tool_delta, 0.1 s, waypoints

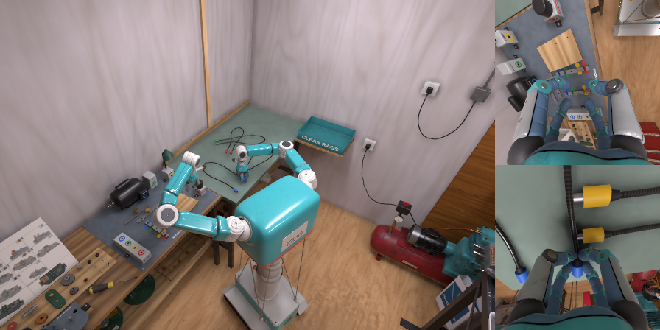R 17 1342 1420, 6 100 -8, 100 -6 -4, 14, tips 0 -10 122, 11 0 121, 0 18 124, -18 0 124. L -271 1072 1067, -16 97 18, 98 18 -7, 34, tips 0 24 123, 23 0 123, 0 -24 123, -24 0 123. Base. Camera 2226, 2 65 76, 100 -4 0

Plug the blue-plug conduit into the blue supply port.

R503499510500500500486t500499498i498500497m500490494r510500494 L500500500499500500499t500500500i500500500m500500500r500500500 B500500500
